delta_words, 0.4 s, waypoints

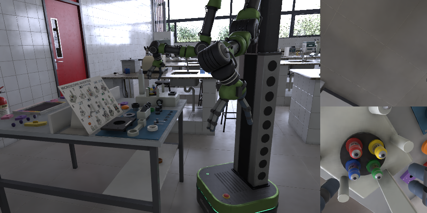R -55 238 1685, -28 96 -4, -71 -23 -66, 83, tips 0 -51 146, 12 50 146, -12 50 147. L 230 263 692, 0 100 0, 97 0 25, 126, tips 0 75 145, 12 -74 147, -12 -74 147. Base. Camera 438, -1 27 96, 100 4 0

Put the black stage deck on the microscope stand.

R right 1 away 1 close 1t500500500i500500500m500500500 L right 1 up 1 away 1 tipaway 0 B505503504
